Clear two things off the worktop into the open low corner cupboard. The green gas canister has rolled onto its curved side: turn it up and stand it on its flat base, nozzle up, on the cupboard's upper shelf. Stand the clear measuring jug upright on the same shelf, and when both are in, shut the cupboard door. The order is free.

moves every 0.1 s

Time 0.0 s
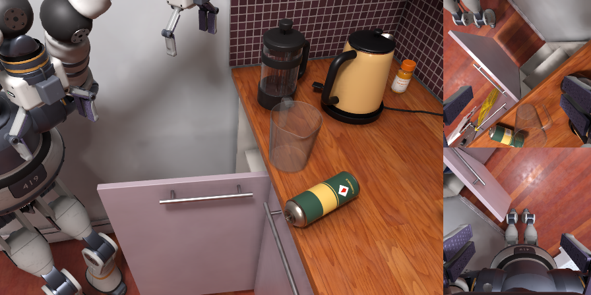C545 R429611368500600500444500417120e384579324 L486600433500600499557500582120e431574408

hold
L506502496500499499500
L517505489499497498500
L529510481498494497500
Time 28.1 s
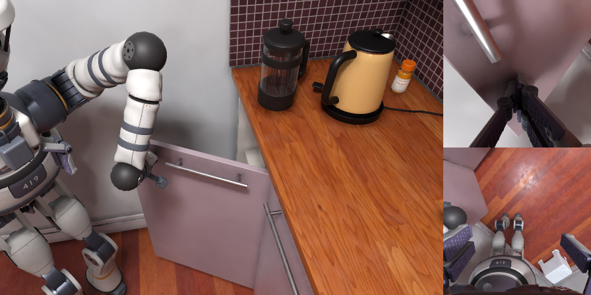C545 R427615338500600500444500417120e375586304 L452686428504558582442568455000e463596414

L521501550512505496500
L524501548511506496500
L527500546510506495500
L529500545510507495500
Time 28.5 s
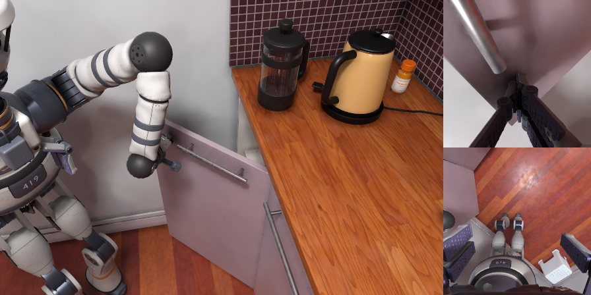C545 R427615338500600500444500417120e375586304 L462687448513544589443577470000e466598417

L532501543509507495500
L535501541509508494500
L538501538508509494500
L540501536508509494500
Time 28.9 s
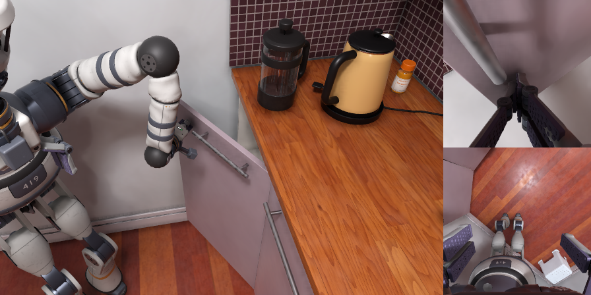C545 R427615338500600500444500417120e375586304 L476687464525532591447584485000e469602420

L542501533508509494500
L542501529507509494500e509515507
L541500524506509494500
L538500520505509495500
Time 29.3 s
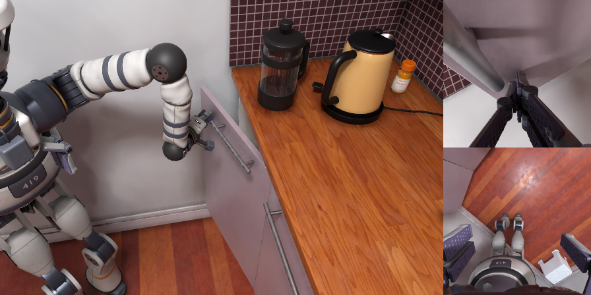C545 R427615338500600500444500417120e375586304 L493688476537521591453588499000e472607423

L534500516505508496500
L530500513504507496500
L526501510503507496500
L524501508502506497500
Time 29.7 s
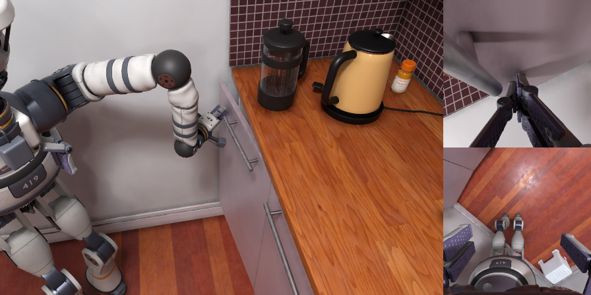C545 R427615338500600500444500417120e375586304 L504688481546514588458590508000e474612424

L521500506502505498500
L518500505502504498500
L515500504502504498500
L514500503501504498500
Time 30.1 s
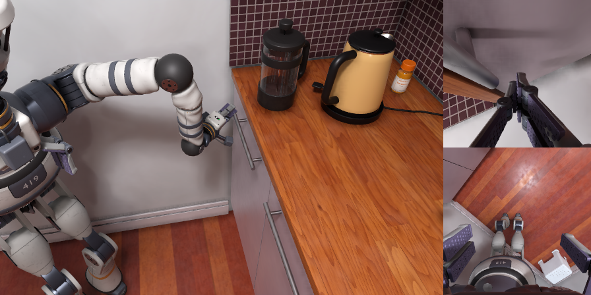C545 R427615338500600500444500417120e375586304 L511688483550510586461591512000e475615425

L512500503501503498500
L511501502501503499500
L507500501
L506500501
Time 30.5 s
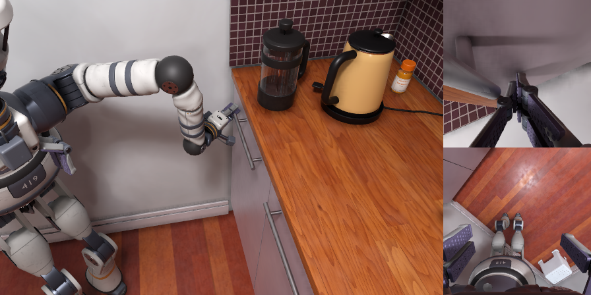C545 R426615338500600500444500417120e375586304 L513688484553509585462591514000e476617425

hold
hold
L491496498
L476491495500501499540
L460487492500500499540
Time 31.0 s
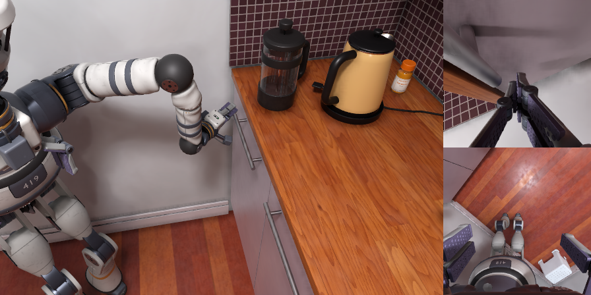C545 R427615338500600500444500417120e375586304 L509686483553509584462591514000e475615424

L455485491500500499540
L460487492500499500540
L468490494500499500540
L482494497501499500540
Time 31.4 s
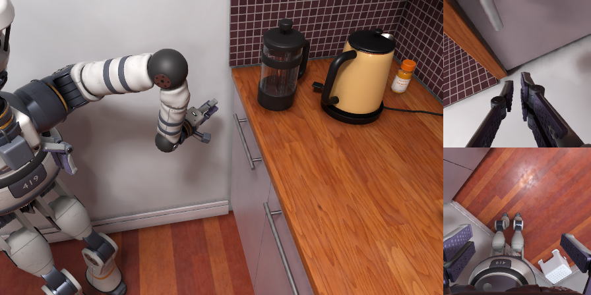C545 R427615338500600500444500417120e375586304 L493681480554509584462592514023e473610421

L493497499501499500540
L499500500500499500540
L499500500500500500540
L499500500500500500540
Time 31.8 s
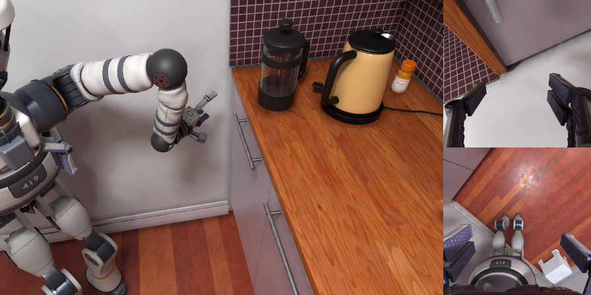C545 R427615338500600500444500417120e375586304 L491681480553509584462591514095e472610421

L500500500500500500526
hold
hold
hold
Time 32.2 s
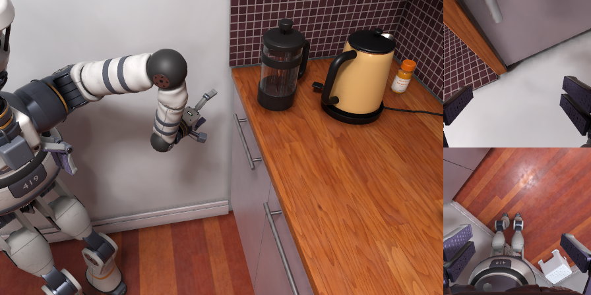C545 R427615338500600500444500417120e375586304 L491681480553509584462591514120e472610421

hold
hold
hold
hold
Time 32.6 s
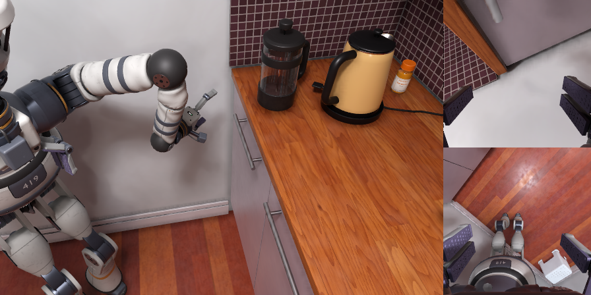C545 R427615338500600500444500417120e375586304 L491681480553509584462591514120e472610421

hold
hold
hold
hold
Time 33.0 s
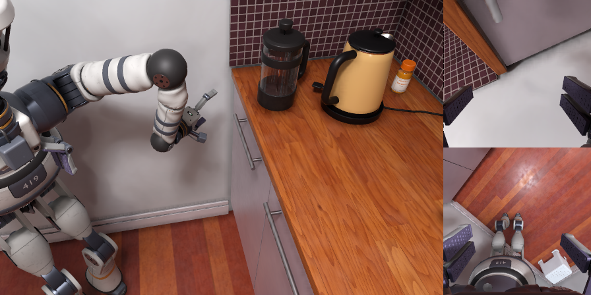C545 R427615338500600500444500417120e375586304 L491681480553509584462591514120e472610421

done
